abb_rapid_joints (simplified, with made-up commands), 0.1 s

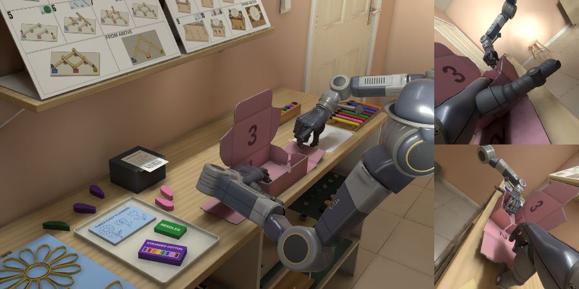R joints 63 72 -97 77 127 -61 -88, 495 -209 28, 13 25 -96, 10 96 27, 31, tips 16 15 107, 16 78 107, 6 44 75, -10 40 66, -22 39 59. L joints 36 39 -53 66 92 -81 -88, 499 71 -16, 5 -44 -90, 6 90 -43, 73, tips 123 -24 44, 22 -110 122, 4 -114 125, -13 -111 120, -29 -105 101. Torso joints 535. Base. Camera -114 1087 727, 54 -72 -44, -80 -60 2
T_ROB_R: MoveAbsJ [62.9,72.4,-97.1,77.0,127.2,-61.1,-88.0], v10, fine, tool0;
T_ROB_R: g_MoveTo 31.1;
T_ROB_R: Set_thumb [15.8,14.8,107.5];
T_ROB_R: Set_index [15.9,78.1,107.2];
T_ROB_R: Set_middle [6.2,43.8,74.7];
T_ROB_R: Set_ring [-9.6,40.0,66.3];
T_ROB_R: Set_little [-21.5,39.0,59.2];
T_ROB_L: MoveAbsJ [35.9,39.1,-52.5,65.8,92.4,-81.1,-88.1], v10, fine, tool0;
T_ROB_L: g_MoveTo 73.0;
T_ROB_L: Set_thumb [122.6,-24.2,43.7];
T_ROB_L: Set_index [21.7,-110.1,122.5];
T_ROB_L: Set_middle [3.9,-114.1,125.1];
T_ROB_L: Set_ring [-12.6,-110.7,120.4];
T_ROB_L: Set_little [-29.4,-105.3,101.4];
Set_torso [535.2];
Set_base [0.0,0.0,0.0];

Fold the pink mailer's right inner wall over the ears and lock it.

T_ROB_R: MoveAbsJ [62.4,73.7,-96.1,78.3,127.3,-61.1,-85.8], v80, fine, tool0;
T_ROB_R: g_MoveTo 30.4;
T_ROB_R: Set_thumb [16.5,15.8,107.2];
T_ROB_R: Set_index [15.8,78.1,107.2];
T_ROB_R: Set_middle [6.1,43.8,74.8];
T_ROB_R: Set_ring [-9.6,40.0,66.4];
T_ROB_R: Set_little [-21.4,39.1,59.2];
T_ROB_L: MoveAbsJ [35.6,39.1,-52.7,65.0,91.8,-80.6,-87.9], v40, fine, tool0;
T_ROB_L: g_MoveTo 69.1;
T_ROB_L: Set_thumb [122.6,-23.8,44.3];
T_ROB_L: Set_index [20.0,-103.9,124.7];
T_ROB_L: Set_middle [3.3,-112.6,125.7];
T_ROB_L: Set_ring [-12.5,-110.8,120.4];
T_ROB_L: Set_little [-28.9,-106.0,101.1];
Set_base [0.0,0.1,0.0];
